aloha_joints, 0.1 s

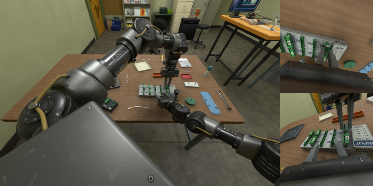R joints 69 -3 -107 84 6 -28 -95, 523 256 42, 44 84 -32, 86 -49 -11, 50. L joints 101 17 -129 56 -69 43 -11, 619 264 58, -19 -16 -97, 65 -76 0, 14. Torso joints 675. Camera 102 51 550, 50 45 -74, 68 -74 0
[1.768, 0.305, -2.254, 0.969, -1.197, 0.755, -0.193, 0.13, 1.206, -0.044, -1.859, 1.471, 0.102, -0.495, -1.661, 0.45, 0.675]

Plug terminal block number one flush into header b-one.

[1.743, 0.290, -2.272, 0.928, -1.182, 0.771, -0.207, 0.00, 1.198, -0.050, -1.853, 1.442, 0.037, -0.472, -1.610, 0.45, 0.673]
